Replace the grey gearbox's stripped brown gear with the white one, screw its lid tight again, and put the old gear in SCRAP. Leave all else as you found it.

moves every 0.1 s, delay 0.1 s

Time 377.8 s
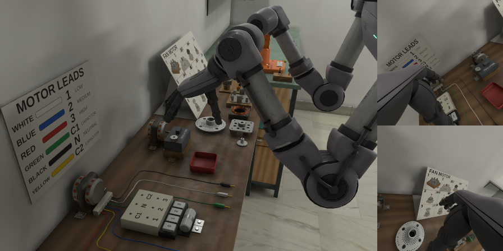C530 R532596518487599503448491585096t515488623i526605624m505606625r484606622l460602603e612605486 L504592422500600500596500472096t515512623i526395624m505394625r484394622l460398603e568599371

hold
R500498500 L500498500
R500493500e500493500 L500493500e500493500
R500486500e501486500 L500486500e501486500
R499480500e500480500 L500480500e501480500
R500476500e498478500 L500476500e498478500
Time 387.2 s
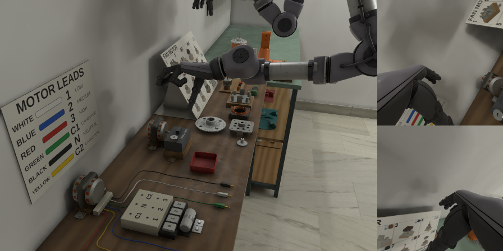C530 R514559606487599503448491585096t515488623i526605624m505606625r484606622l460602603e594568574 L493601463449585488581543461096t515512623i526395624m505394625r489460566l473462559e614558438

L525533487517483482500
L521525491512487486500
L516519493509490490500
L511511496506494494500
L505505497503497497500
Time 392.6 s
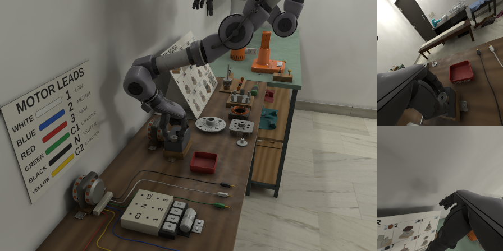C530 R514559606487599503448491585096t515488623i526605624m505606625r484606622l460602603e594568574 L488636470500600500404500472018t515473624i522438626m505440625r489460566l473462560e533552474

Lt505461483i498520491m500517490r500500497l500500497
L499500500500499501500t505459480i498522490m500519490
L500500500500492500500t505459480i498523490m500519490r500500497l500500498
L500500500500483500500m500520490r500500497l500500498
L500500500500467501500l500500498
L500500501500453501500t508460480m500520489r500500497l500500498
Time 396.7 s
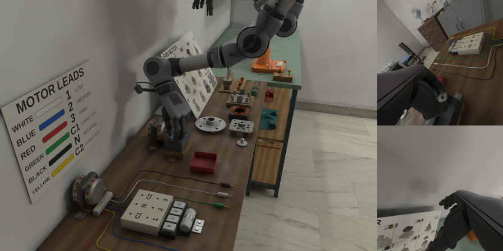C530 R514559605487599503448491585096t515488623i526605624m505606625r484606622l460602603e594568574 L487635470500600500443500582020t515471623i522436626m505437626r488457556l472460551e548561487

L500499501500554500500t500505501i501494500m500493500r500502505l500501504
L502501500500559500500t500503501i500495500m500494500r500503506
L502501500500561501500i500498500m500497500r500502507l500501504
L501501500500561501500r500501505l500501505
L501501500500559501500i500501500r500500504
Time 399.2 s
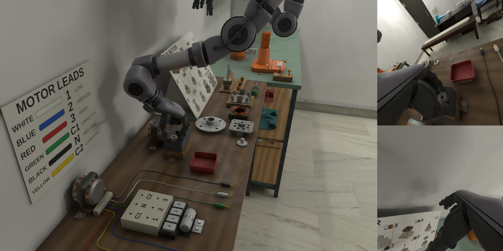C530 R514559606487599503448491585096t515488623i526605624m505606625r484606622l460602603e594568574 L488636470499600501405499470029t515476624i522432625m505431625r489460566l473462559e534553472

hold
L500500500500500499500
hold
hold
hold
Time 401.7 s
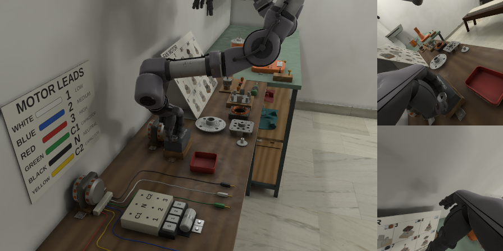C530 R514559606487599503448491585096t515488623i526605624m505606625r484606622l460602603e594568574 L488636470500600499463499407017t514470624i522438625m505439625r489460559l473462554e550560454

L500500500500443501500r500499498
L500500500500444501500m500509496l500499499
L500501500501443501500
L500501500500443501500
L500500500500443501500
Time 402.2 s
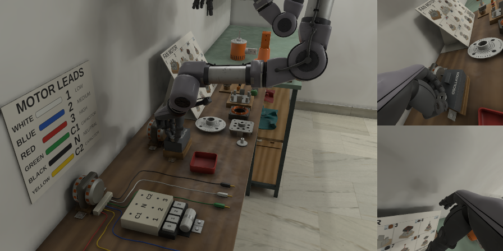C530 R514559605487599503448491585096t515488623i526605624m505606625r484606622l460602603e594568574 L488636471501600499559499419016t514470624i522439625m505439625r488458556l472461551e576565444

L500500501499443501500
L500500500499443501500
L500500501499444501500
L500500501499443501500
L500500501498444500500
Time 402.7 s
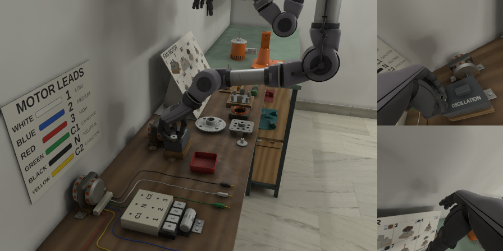C530 R514559606487599503448491585096t515488623i526605624m505606625r484606622l460602603e594568574 L487636470501600501599499517016t514470624i522438625m505439625r488458556l472461551e590571467

L500500501498444500500
L500500500499444500500
L500500500499442500500
L500500501499443499500
L500500501499443499500
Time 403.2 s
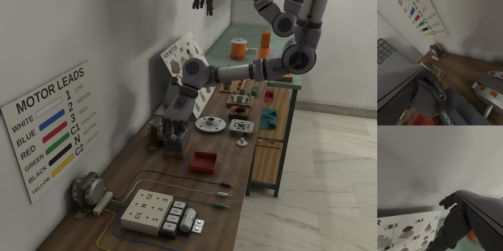C530 R514559606487599503448491585096t515488623i526605624m505606625r484606622l460602603e594568574 L487636470500600501538499592016t514470624i522438625m505439625r488458556l472461551e574570483

L500500500499444499500
L500500500499443499500
L500500500499447499500t505480493r500499500l500499499
L500499500500456499500
L500499501500469499500
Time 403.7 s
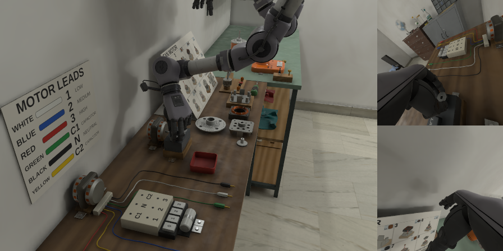C530 R514559606487599503448491585096t515488623i526605624m505606625r484606622l460602603e595568574 L487636470499600500445499583016t515470624i522438625m505439625r488458556l472460551e549562486

L500499500500484499500
hold
hold
hold
hold
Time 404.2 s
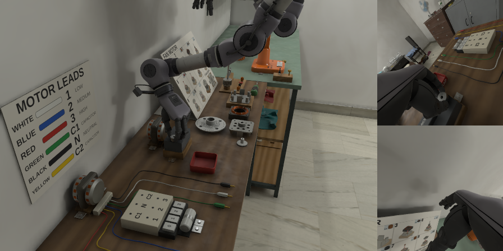C530 R514559606487599503448491585096t515488623i526605624m505606625r484606622l460602603e594568574 L488636470500600500429500570016t516470624i522438625m505439625r488457556l472460550e545560486

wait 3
Lt501488497i499507498m500505498
L499499499500501500500t500498500i500501500m500501500
L499498499500503500500t500501500i500499500m500499500
L499497500500507500500
L499495500500517500500t501500499i500499499m500499499
L499494501500529500500t500501500i500499500
L500497501500543500500t500504500i500496500m500497499
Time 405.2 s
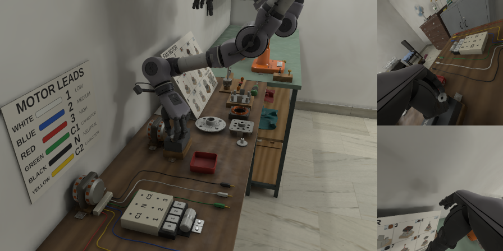C530 R514559605487599503448491585096t515488623i526605624m505606625r484606622l460602603e594568574 L487634470500600500438500579020t516472624i522436625m505436625r488457556l472460550e548561486

L501500501500554500500t500503500m500495500r500501502l500501502
L502501500500559500500t500502500r500502504l500502504
L502500500500560501500i500498500m500497501r500501505l501502505
L501500500500561501500t499500500r500501505l500502505
L501500500500561501500r500501505l500501505
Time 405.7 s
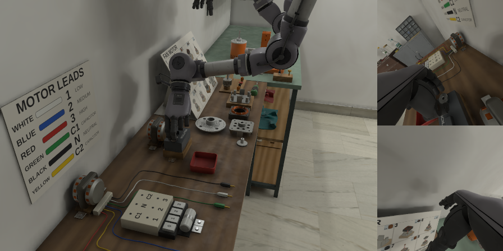C530 R514559606487599503448491585096t515488623i526605624m505606625r484606622l460602603e594568574 L487634471501600501525499597027t516475624i522432625m505432625r488459559l473462554e573569484

L500500500500560501500r500501505
L500500499501559501500
L501500499501559501500l500500501
L501500499501559501500
L500500500501558500500
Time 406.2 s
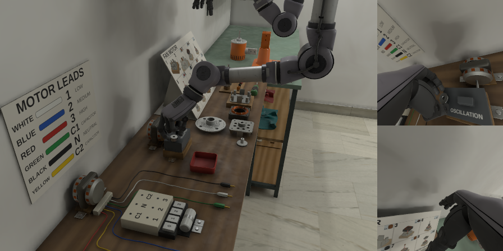C530 R514559606487599503448491585096t515488623i526605624m505606625r484606622l460602603e594568574 L488634470501600499597499524028t515475624i522432625m505431625r489460566l473462559e590571467

L499500500501558500500
L499499499501558500500
L500499499502559499500
L499499500502560499500
L499499500502561499500
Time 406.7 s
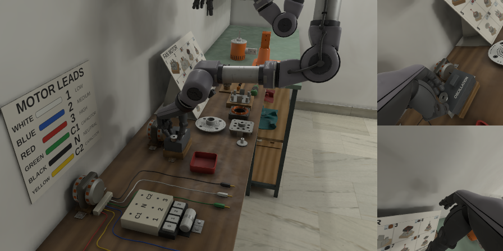C530 R514559605487599503448491585096t515488623i526605624m505606625r484606622l460602603e594568574 L488634470500600498570498428028t515475624i522432625m505431625r489460566l473463559e581566445

L499499500502561499500
L499499500501561498500
L499499501501560498500
L500499502501561498500
L500500501500561499500
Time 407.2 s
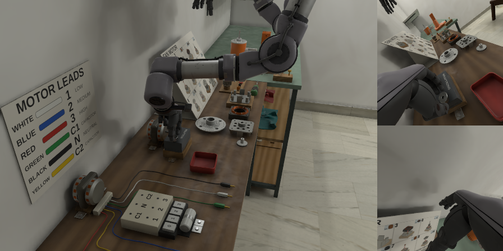C530 R514559605487599503448491585096t515488623i526605624m505606625r484606622l460602603e594568574 L488634470498600499470499405028t515475624i522431625m505431625r489460566l473463559e553561451

L500502501499559499500
L501503501499548498500
L501503502499535498500
L501502500499519499500
L501501500499507499500
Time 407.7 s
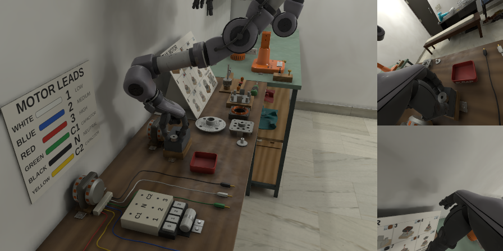C530 R514559606487599503448491585096t515488623i526605624m505606625r484606622l460602603e594568574 L488636470499600501405499470028t515475624i522431625m505431625r489460566l473463559e534553473

hold
hold
L499500501500500500500m500501500
Lt500497500i500503500m500504500
Lt500496500i500504500m500505500
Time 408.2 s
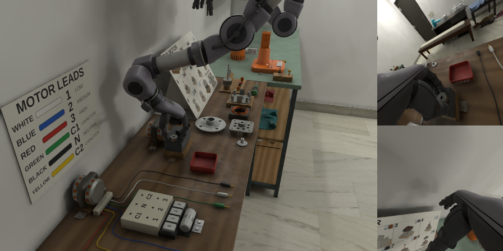C530 R514559606487599503448491585096t515488623i526605624m505606625r484606622l460602603e594568574 L488636470500600500404500472028t515475624i522432625m505432625r489460566l473463559e533552474

Lm500505500
Lt500497500i500504500m500505500
Lt500502500i500504500m500505500
Li500504500m500501500
Lt501494498i500502499m500503498
Lt501484496i500505498m500507497r500500497l500500498
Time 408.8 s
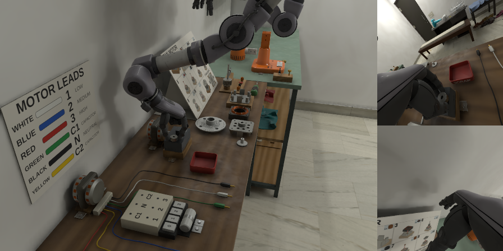C530 R514559606487599503448491585096t515488623i526605624m505606625r484606622l460602603e594568574 L488636470500600500404500472021t515474624i522437625m505438626r489460566l473463559e533552474

Lt502477493i499509496m500510495
Li499510497r500500497l500500497
L500500500500494500500i499511497m500511495r500500497
L500500500500485500500l500500498
L500500500500469500500r500500497l500500498
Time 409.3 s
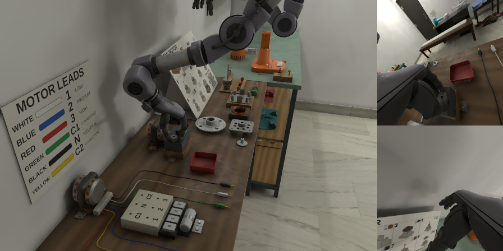C530 R514559606487599503448491585096t515488623i526605624m505606625r484606622l460602603e594568574 L488636470500600500407500463017t514470624i522438625m505439625r489460561l473463556e534553472

L500500500500455500500r500499497l500500498
L500500500500446501500
L500500500500444501500t503480494r500499497l500499498
L500500500501445501500
L500500500501444501500
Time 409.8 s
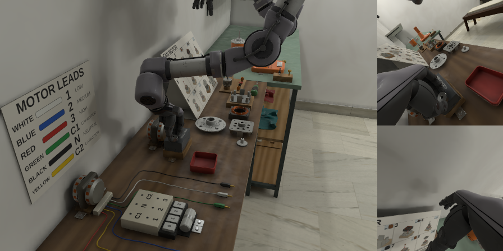C530 R514559605487599503448491585096t515488623i526605624m505606625r484606622l460602603e594568574 L488636470500600499462499407017t514470624i522438625m505439625r488459557l473462553e548559456

L500500501501443501500m500510496r500499499l500499498
L500501501501442501500
L500501501501442501500
L500500501500443501500
L500500501500444501500
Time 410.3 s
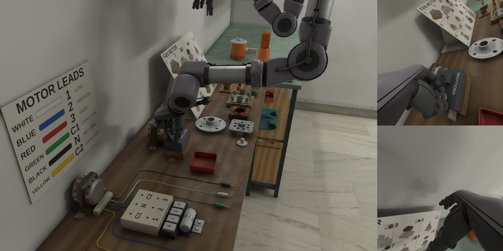C530 R514559605487599503448491585096t515488623i526605624m505606625r484606622l460602603e594568574 L487636470501600499559499419017t514470624i522438625m505439625r488458556l472461551e574564444

L500501501500443502500
L500501501499444502500t503479493l500499500
L500500501499443501500
L500500501499444500500
L500500502499443501500
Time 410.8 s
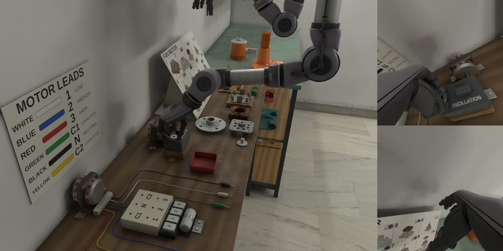C530 R514559605487599503448491585096t515488623i526605624m505606625r484606622l460602603e594568574 L487636470501600501600499507017t514470624i522438625m505439625r488457556l472460551e590570461

L499500502498444501500
L499500502498443500500
L499500501499444500500
L499500501499443500500
L499500501499444500500
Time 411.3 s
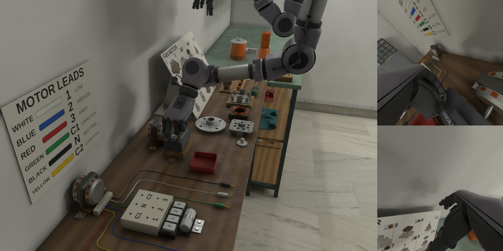C530 R514559605487599503448491585096t515488623i526605624m505606625r484606622l460602603e594568574 L487636470500600501547499588017t514470624i522438625m505439625r488457556l472460551e581571480

L499500501499444499500
L499500501500443499500t505479493
L499500501500443499500
L499499501499452499500
L499499501500462499500
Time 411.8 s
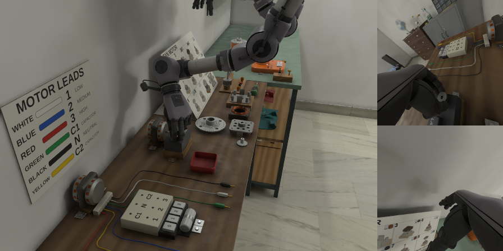C530 R514559605487599503448491585096t515488623i526605624m505606625r484606622l460602603e595568574 L488636470499600500446499584017t515470624i522438625m505439625r488457556l472460551e551562487

L499499500500476499500
hold
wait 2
Lt502487497i499507498m500506498
Lt500498500i500501500m500501500
L498498500500503500500t500501500i500499500m500499500
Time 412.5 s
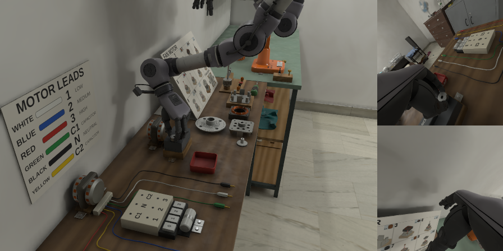C530 R514559606487599503448491585096t515488623i526605624m505606625r484606622l460602603e594568574 L488635470500600500429500571017t515470624i522437625m505439625r488457556l472460551e545560486

L498497501500507500500
L499495501500518500500t500501499i500499499m500499499
L499494501500529500500
L500497501500543500500t500504500i500497500m500498499
L501500501500554500500t500503501m500497500
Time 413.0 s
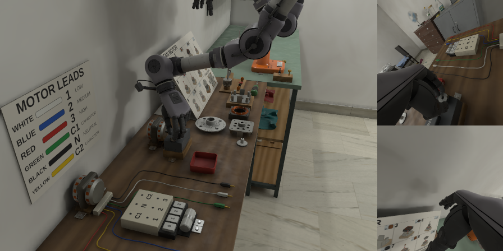C530 R514559605487599503448491585096t515488623i526605624m505606625r484606622l460602603e594568574 L487633471500600500448500586021t515472624i522435625m505437625r488457556l472460551e551563487

L502501500500559500500t500502500m500497500
L502501500500560500500t500501500m500497500r500502505l500501504
L501500500500560501500i500499500r500503506
L501500500500560501500r500502507l500501504
L501501499500560501500r500500505l500501504
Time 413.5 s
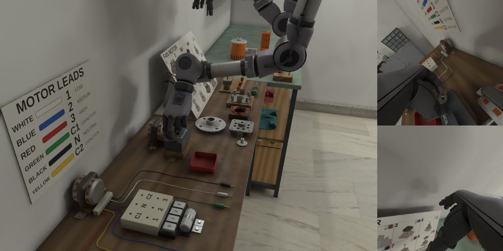C530 R514559606487599503448491585096t515488623i526605624m505606625r484606622l460602603e594568574 L487633471501600500546499589028t515475624i522432625m505432625r489459560l473461554e578570482

L500500499501559501500r500500504l500501504
L501500499501559501500
L500500499501558501500l500501502
L500500499501556500500
L500500500501558500500
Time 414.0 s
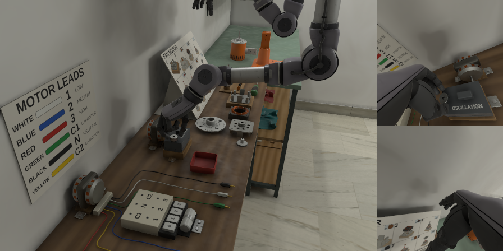C530 R514559605487599503448491585096t515488623i526605624m505606625r484606622l460602603e594568574 L488634471501600499600499503028t515475624i522431625m505432625r489460566l473462559e591570463

L500500500501559499500
L500500500502559499500
L499499500502559499500
L499499499502561499500
L499498500502561499500
